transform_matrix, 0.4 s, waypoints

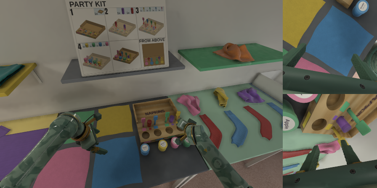R 442 -348 121, 68 -26 -69, 60 74 30, 52. L 407 123 171, 11 -32 -94, -94 -35 1, 110. Base. Head -12 42. Camera 116 -17 708, 73 -16 -67, -21 -98 0
right matrix: -0.430 0.595 0.679 0.442 0.614 0.744 -0.264 -0.348 -0.662 0.303 -0.685 0.121; gripper: 0.052
left matrix: 0.327 -0.939 0.112 0.407 -0.883 -0.345 -0.319 0.123 0.338 0.006 -0.941 0.171; gripper: 0.110
base: 0.000 0.000 0.000
head: -0.211 0.733

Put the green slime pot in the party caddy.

right matrix: -0.240 0.826 0.510 0.419 0.874 0.412 -0.256 -0.348 -0.422 0.385 -0.821 0.122; gripper: 0.055
